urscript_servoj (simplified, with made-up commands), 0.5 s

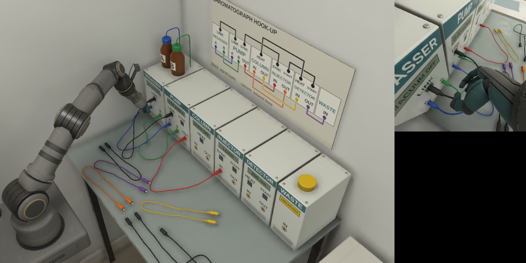R joints -9 49 38 61 128 -72 -29, 604 233 133, 43 42 -80, 2 -89 -46, 5, tips 15 27 89, 15 53 90, 5 37 61. Torso joints 537. Base. Camera 21 -898 1163, 44 59 -68, 79 -61 -1
servoj([-0.1545, 0.8535, 0.6599, 1.0615, 2.2373, -1.2540, -0.5026])
rq_move(238)
set_thumb([0.015, 0.027, 0.089])
set_index([0.015, 0.053, 0.090])
set_middle([0.005, 0.037, 0.061])
set_torso([0.537])
set_base([0.000, 0.000, 0.0000])

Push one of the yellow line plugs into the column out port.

servoj([0.0177, 0.5602, 0.5804, 1.5170, 2.1849, -1.2900, -0.4676])
rq_move(224)
set_thumb([0.014, 0.023, 0.091])
set_index([0.015, 0.056, 0.091])
set_middle([0.005, 0.037, 0.062])
